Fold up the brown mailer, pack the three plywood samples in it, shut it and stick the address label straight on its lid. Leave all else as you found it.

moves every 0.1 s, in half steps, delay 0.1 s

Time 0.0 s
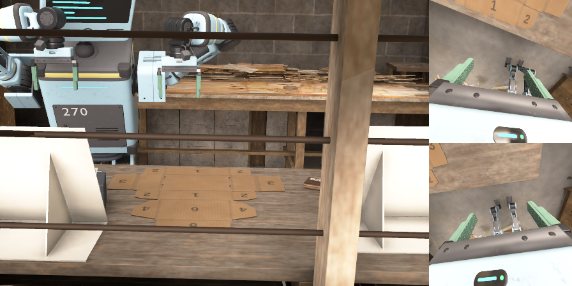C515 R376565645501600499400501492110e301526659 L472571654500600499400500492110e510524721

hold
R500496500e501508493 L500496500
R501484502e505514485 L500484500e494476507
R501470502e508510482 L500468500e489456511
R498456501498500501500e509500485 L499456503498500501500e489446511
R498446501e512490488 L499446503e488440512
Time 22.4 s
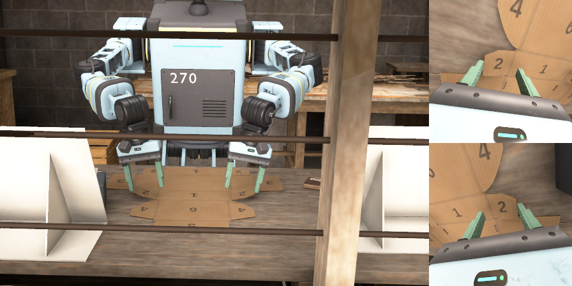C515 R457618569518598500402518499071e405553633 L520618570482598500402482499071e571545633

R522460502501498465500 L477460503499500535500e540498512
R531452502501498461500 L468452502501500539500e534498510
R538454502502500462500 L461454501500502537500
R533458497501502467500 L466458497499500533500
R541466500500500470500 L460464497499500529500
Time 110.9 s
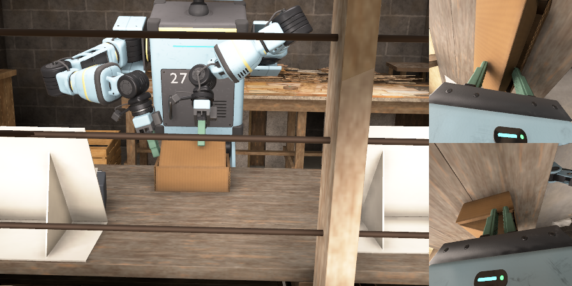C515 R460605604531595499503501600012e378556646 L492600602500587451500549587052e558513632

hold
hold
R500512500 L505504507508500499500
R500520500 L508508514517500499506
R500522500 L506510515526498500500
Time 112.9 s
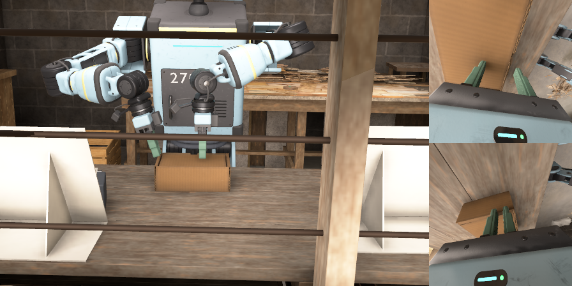C515 R460604604532595498503501600019e377556646 L493603606499600500499500600061e562522631

R440470460470494502500 L565466449498500516460e577494518
R421490451464492502500 L583480435498500520467e587506522
R416502444462492503500 L586490430498500520500e582518525
R413506441462494503500 L577494435497500519500e566522522
R414508440462494503500 L563494448498500516500
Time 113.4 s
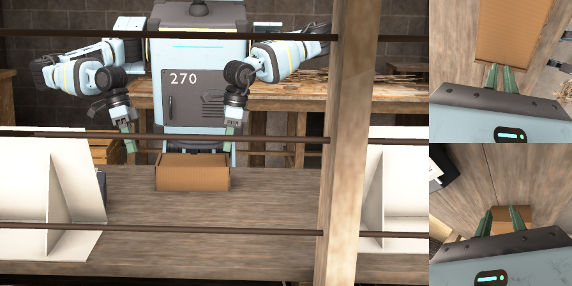C515 R439600590531590469497533594037e363553657 L513597590482598497499503600013e583524637

R413514443463492505500 L544500466498500512500
R416516444463492505500 L526500478499500507500
R423518445467494503500 L511500491
R430520451470494502500
R450514464477496501500
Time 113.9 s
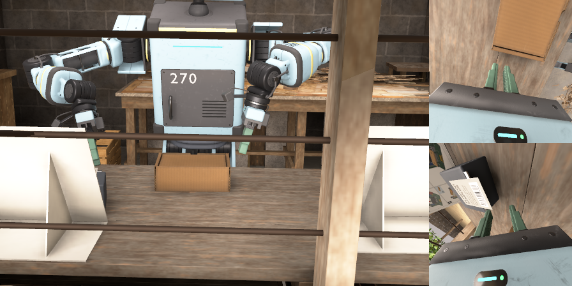C515 R417604575531576444489562578037e355555668 L520597584476597496499503600013e588527639

R469510478486498502500 L500502500
R489504489
R497502497498500501500
hold
hold
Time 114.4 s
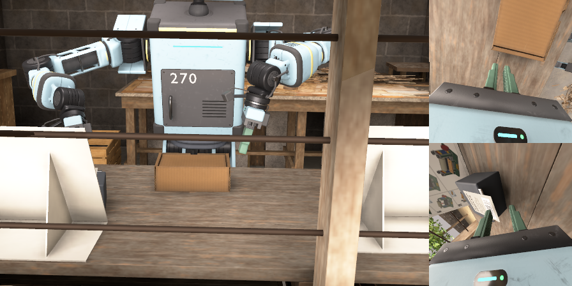C515 R413605572531572438488567573037e354556670 L520597584476597496499503600013e588527639

hold
hold
R502504499 L499502503
hold
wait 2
R504500488
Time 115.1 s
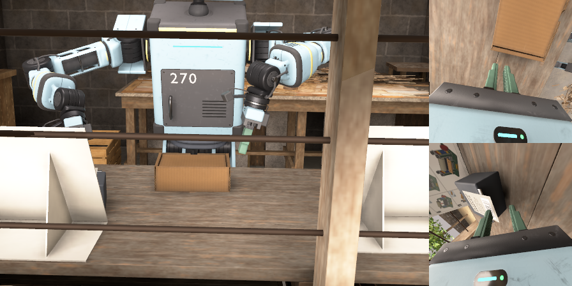C515 R413606572531573439488567573037e355556670 L520597585476597496499503600013e588527639

R506498474
R507498465
R504496468500498500488e517494473
R504484479
R501474491500500500474
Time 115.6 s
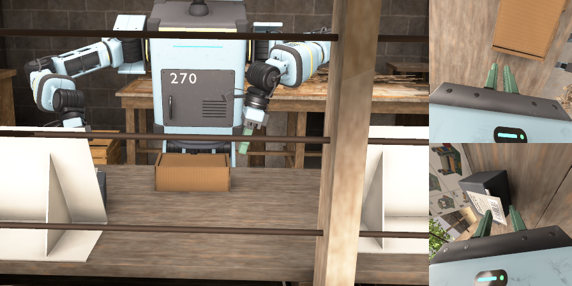C515 R415604565532573439487567573037e358555664 L520597585476597496499503600013e588527639

R501478497
R500486500
R500492494500500500476
hold
R502502499
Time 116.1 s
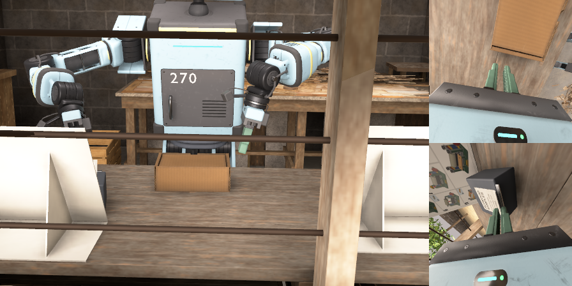C515 R415599564532573439487567573000e358554664 L520597585476597496499503600013e588527639

R500490496
R502472490
R505446481
R508432477
R517424484499502498500 L500500500
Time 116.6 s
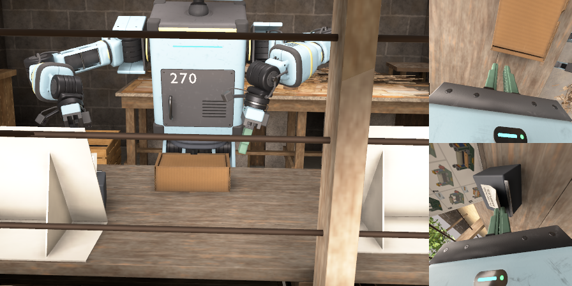C515 R415591561531573439487567574000e360550661 L520597585476597496499503600013e588527639

R533428497
R554450514498504501500
R566472529
R573486535500504500500
R573488535500506500500
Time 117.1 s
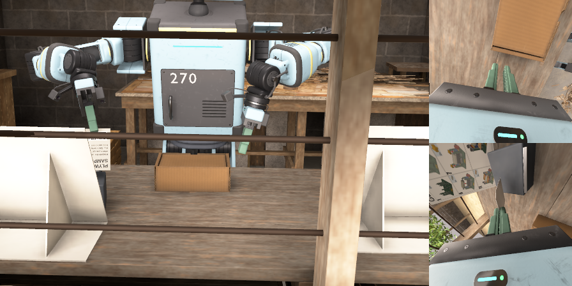C515 R429577564530573438489567573000e363547656 L520597585476597496499503600013e588527639

R576492536500506500500e523496477
R576494536500504500500e526496474
R574498536500504500500e530502472
R574504536500504500500e535506470
R574502536500504500500
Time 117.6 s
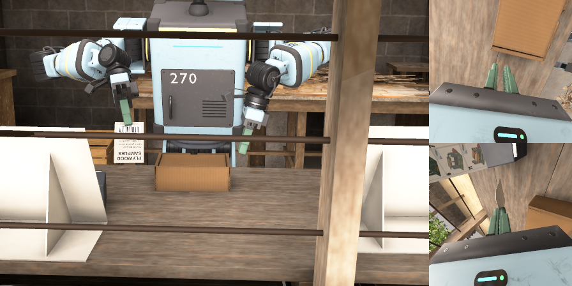C515 R449576575527573437493567574000e371547649 L520597585476597497499503600013e588527639

R574506536500504500500
R574508538500506500500
R574510536500506500500
R574512536500504500500
R572514537500504500500
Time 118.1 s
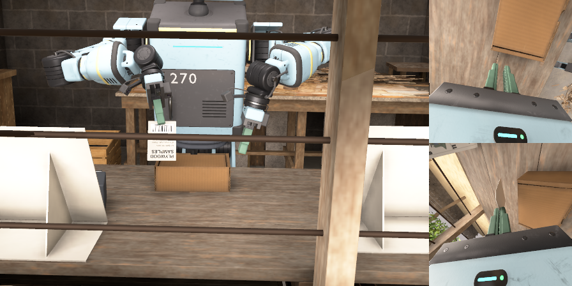C515 R470578585524573436496567574000e385550640 L520597585476597496499503600013e588527639

R568514534500504500500
R564514534500504500500
R547510524
R530506514500502500500
R513504505
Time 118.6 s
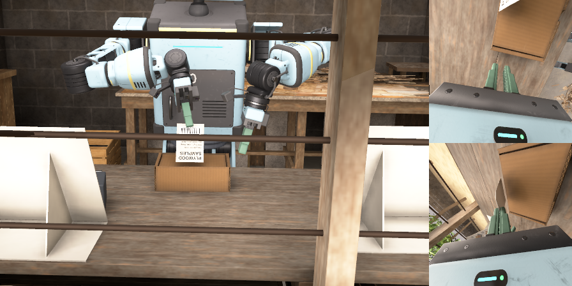C515 R486581593521573435499567574000e399553635 L520597585476597496499503600013e588527639

hold
hold
hold
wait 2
R500498500
hold
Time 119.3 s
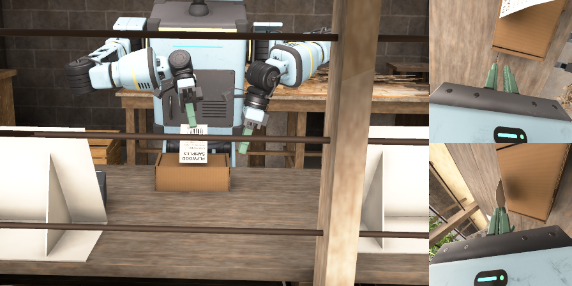C515 R487582593521573435499567574000e399553635 L520597585476597496499503600013e588527639

hold
hold
R497516508
R494532518 L496500500
R495542530 L480504500500500496500
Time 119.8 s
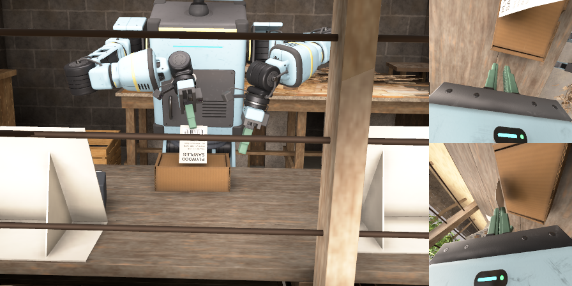C515 R486585595521573435499567574000e398555636 L520597585476597496499503600013e587527639

R497548540 L456506499500500489500
R498554536 L423510497500500480500e413486467
R498556527 L394514496501500476500e373486460
R499546518 L393514497499498477500
R498534510 L408516497500498478500
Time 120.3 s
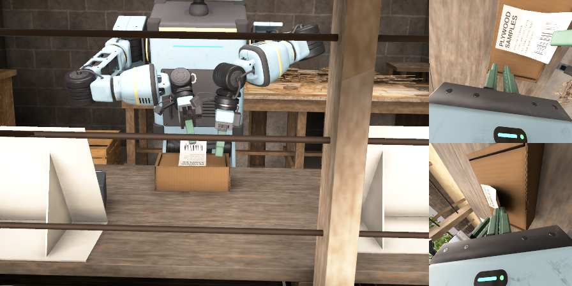C515 R486599603521573435499567574000e397564639 L498600584493600497499503600013e562525630

R500516504 L435520499498500486500
L454528500500500494500
L475530497499500498500
R503500501500500500510 L485526500
R502500499500500500508 L492516501
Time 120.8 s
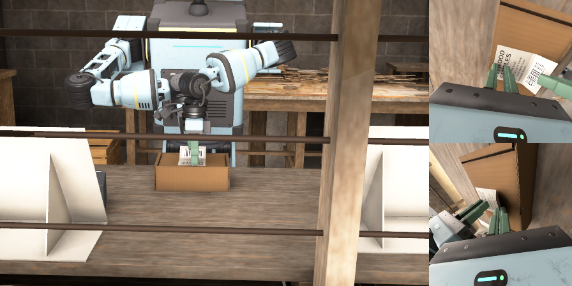C515 R486601604521573435499567574002e397565639 L487605584500600496499504600014e547530629

R502500499
hold
R500498500
R497488508
R491474519
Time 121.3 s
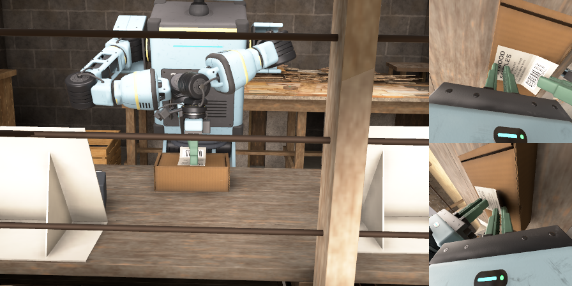C515 R486600605521573435499567574006e397564639 L487605584500600496499504600013e547530629

R479452537e483474496
R461440547500500500540 L494512502
R426454526500500500540 L494496500
R398478499500500500540 L494482507e503482501
R396488489500500500540 L497476534e519468503
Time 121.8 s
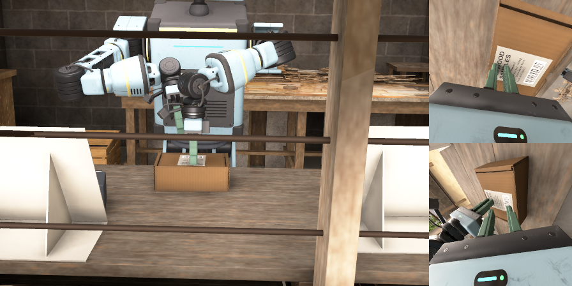C515 R470589612521573435499567574040e382558644 L486604584500600497499503600013e547529629

R414490492500500500530 L501484565500500500523e532466504
R444496495 L503502570e528478504
R468498496 L502516558e518492501
R483500496 L500526532
R493502499 L498532512
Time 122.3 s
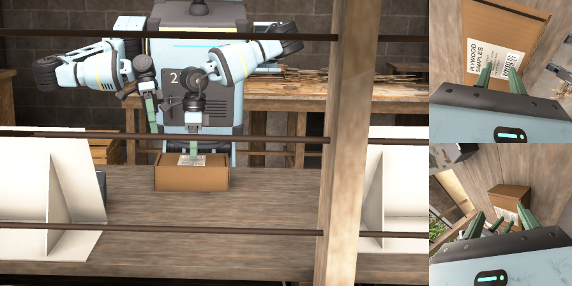C515 R456587611522573435499567574070e368554653 L486605599500600496499504600036e553524630

L499520503
L500512500
L500494500
L503470501
L518438508e525458509
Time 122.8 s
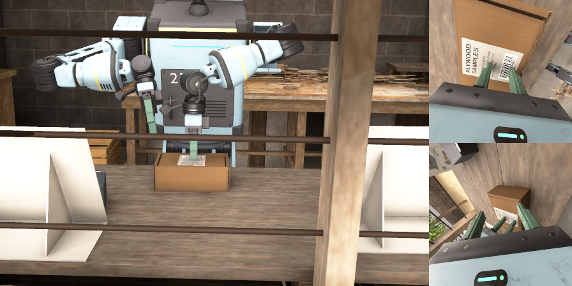C515 R456587611522573435499567574070e367554653 L486603599500600497499504600036e553523630

L540422518500500500540e547444515
L570424527500500500540e576448522
L590436534502500499540e597458531
L591442531500500500530e593460537
L577454529e578468537
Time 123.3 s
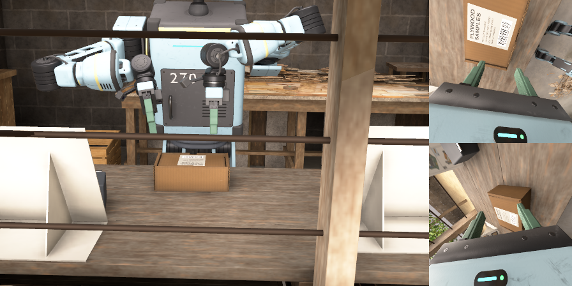C515 R456587611522572435499567574070e367554653 L505584607500600496499504600079e574510637

L553468519502500499500
L532480510
L514492503
hold
L500500500
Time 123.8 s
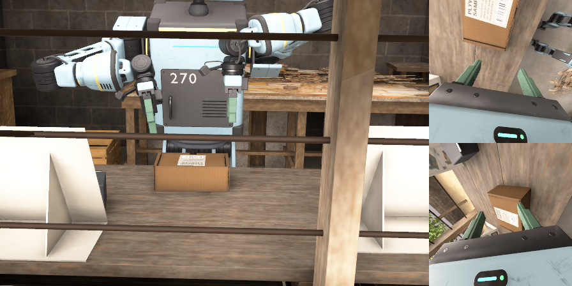C515 R456587611522573435499567574070e367554653 L513579610500600496499504600080e583507641

hold
hold
hold
hold
hold
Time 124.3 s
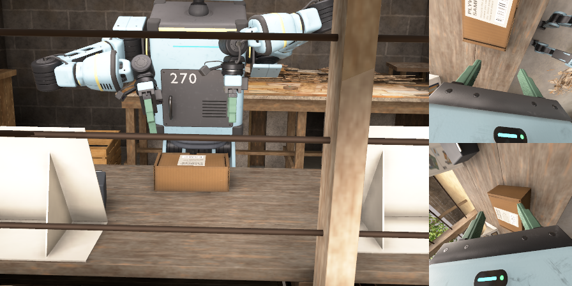C515 R456587611522573435499567574070e367554653 L513579610500600496499504600080e582507641

hold
hold
hold
hold
hold
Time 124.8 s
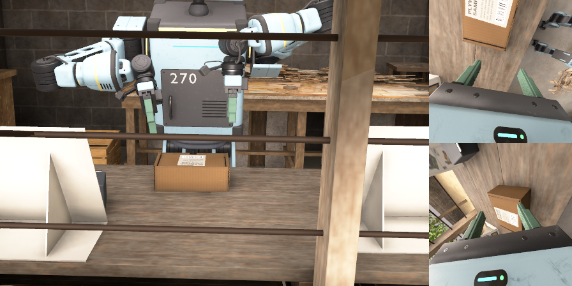C515 R456587611522573435499567574070e367554653 L513579610500600496499504600080e582507641

done
